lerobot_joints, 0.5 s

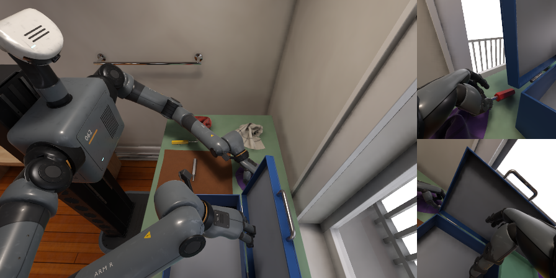R joints 41 92 -27 111 -101 68 -145, 539 -279 259, 0 0 -100, 100 0 0, 96, tips 17 -13 122, 29 106 123, 6 107 125, -18 107 121. L joints 40 22 -45 83 45 -38 40, 658 -72 64, -3 -58 -81, -94 29 -18, 18, tips 20 -42 122, 27 -88 125, 6 -66 128, -13 -40 67. Torso joints 616. Base. Camera 512 -451 825, -4 65 -76, 100 5 -2
{"right_j1.pos": 40.6, "right_j2.pos": 92.0, "right_j3.pos": -27.0, "right_j4.pos": 110.9, "right_j5.pos": -100.8, "right_j6.pos": 67.6, "right_j7.pos": -145.5, "right_grip.pos": 100, "right_thumb_x.pos": 16.8, "right_thumb_y.pos": -12.7, "right_thumb_z.pos": 121.9, "right_index_x.pos": 29.1, "right_index_y.pos": 106.0, "right_index_z.pos": 123.5, "right_middle_x.pos": 5.6, "right_middle_y.pos": 107.0, "right_middle_z.pos": 124.6, "right_ring_x.pos": -18.0, "right_ring_y.pos": 106.8, "right_ring_z.pos": 121.1, "left_j1.pos": 39.7, "left_j2.pos": 22.4, "left_j3.pos": -45.3, "left_j4.pos": 83.4, "left_j5.pos": 44.6, "left_j6.pos": -37.9, "left_j7.pos": 40.2, "left_grip.pos": 18, "left_thumb_x.pos": 19.7, "left_thumb_y.pos": -42.4, "left_thumb_z.pos": 121.6, "left_index_x.pos": 27.3, "left_index_y.pos": -87.7, "left_index_z.pos": 125.1, "left_middle_x.pos": 5.6, "left_middle_y.pos": -65.6, "left_middle_z.pos": 127.6, "left_ring_x.pos": -13.1, "left_ring_y.pos": -40.2, "left_ring_z.pos": 66.7, "t1.pos": 616.1, "forward.pos": 0.0, "left.pos": 0.0, "turn_left.pos": 0.0}

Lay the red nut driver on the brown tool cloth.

{"right_j1.pos": 40.6, "right_j2.pos": 92.0, "right_j3.pos": -27.0, "right_j4.pos": 110.9, "right_j5.pos": -100.9, "right_j6.pos": 67.6, "right_j7.pos": -145.5, "right_grip.pos": 100, "right_thumb_x.pos": 16.8, "right_thumb_y.pos": -12.7, "right_thumb_z.pos": 121.9, "right_index_x.pos": 29.1, "right_index_y.pos": 105.9, "right_index_z.pos": 123.5, "right_middle_x.pos": 5.6, "right_middle_y.pos": 107.0, "right_middle_z.pos": 124.6, "right_ring_x.pos": -18.0, "right_ring_y.pos": 106.8, "right_ring_z.pos": 121.1, "left_j1.pos": 37.6, "left_j2.pos": 26.2, "left_j3.pos": -43.3, "left_j4.pos": 91.7, "left_j5.pos": 44.0, "left_j6.pos": -42.2, "left_j7.pos": 42.7, "left_grip.pos": 15, "left_thumb_x.pos": 18.9, "left_thumb_y.pos": -42.5, "left_thumb_z.pos": 121.7, "left_index_x.pos": 27.2, "left_index_y.pos": -87.9, "left_index_z.pos": 125.1, "left_middle_x.pos": 5.6, "left_middle_y.pos": -61.8, "left_middle_z.pos": 126.4, "left_ring_x.pos": -13.4, "left_ring_y.pos": -40.6, "left_ring_z.pos": 66.2, "t1.pos": 616.1, "forward.pos": 0.0, "left.pos": 0.0, "turn_left.pos": 0.0}
